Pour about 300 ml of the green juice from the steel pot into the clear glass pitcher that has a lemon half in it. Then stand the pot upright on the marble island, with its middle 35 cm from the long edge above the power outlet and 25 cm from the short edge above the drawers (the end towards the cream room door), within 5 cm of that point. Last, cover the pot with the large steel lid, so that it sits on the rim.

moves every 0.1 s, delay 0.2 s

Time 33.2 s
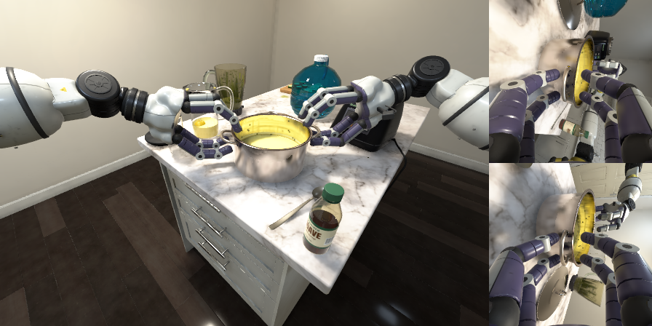C536 R557576402411545497455411498047t529463734i529536735m471536735r471463735e690576309 L487576392588543521542410510047t529536734i529463734m471463735r471536734e330537291

R525474503502497496500 L464474492
R522467505505494491500e487477516 L466469492e484490478
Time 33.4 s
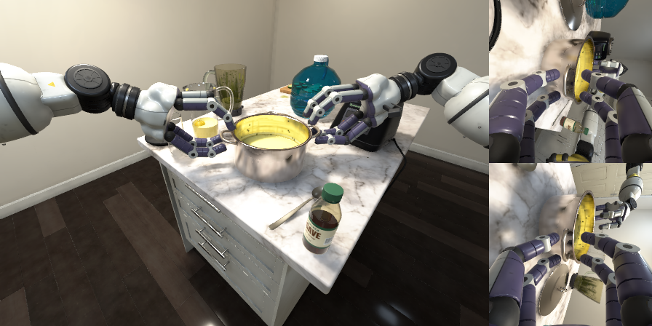C536 R561574402411545497455411498048t529463734i529536735m471536735r471463735e690576308 L483574391588544521542410510047t529536734i529463734m471463735r471536734e328536289

R512466508507492486500 L473470494
R504468509508491484500 L479474495
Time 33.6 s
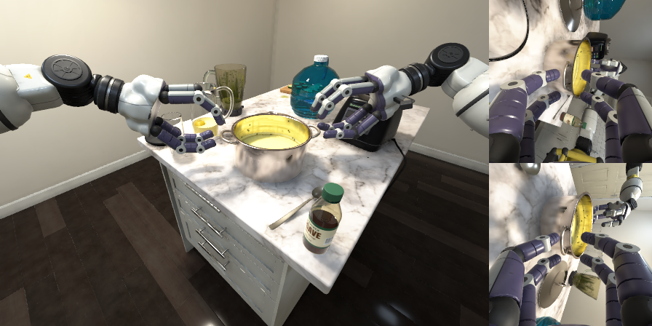C536 R567567403413549495451413493048t529463734i529536735m471536735r471463735e689572310 L474566388587544521542410510047t529536734i529463734m471463734r471537734e322534282

R496473510509491483500 L486478497
R493475511509492484500t500503500i500496500m500496500r500504500 L490481498t500504500i500496500m500496500r500504500
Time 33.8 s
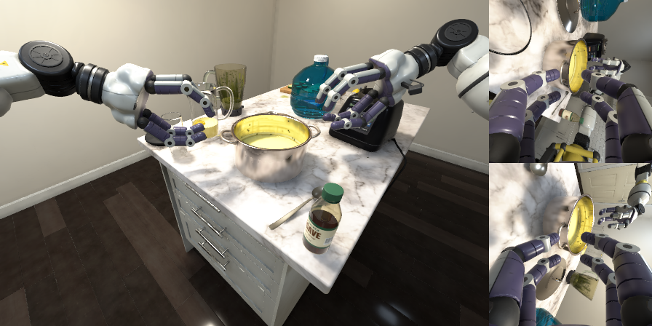C536 R569560405419558493443419485048t529463734i529536735m471536735r471463735e684566316 L469561387587544521543410510047t529536734i529463734m471463734r471537734e321532279

R490476512510492484500t500505500i500495500m500495500r500505500 L492482498t500512500i500489500m500489500r500511500
R488478514510492483500i500495500m500495500r500505500 L493483499
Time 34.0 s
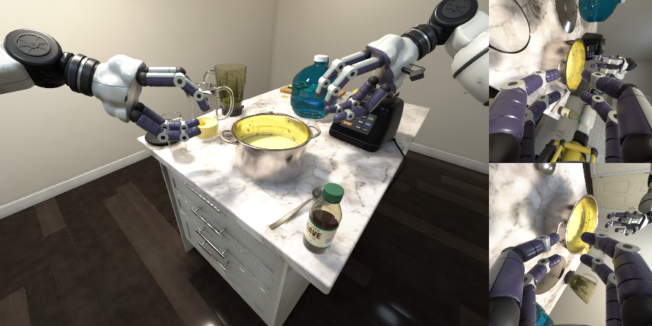C536 R569556407426567492436427477047t529464734i529536735m471536735r471464735e677560322 L467557387587544521543410510048t529537734i529463734m471463734r471537734e320531278

R486480516510492483500t500505500i500495500m500495500r500505500e459460525 L494484499
R485481517510492483500t500505500i500496500m500496500r500505500e458459522 L495485499
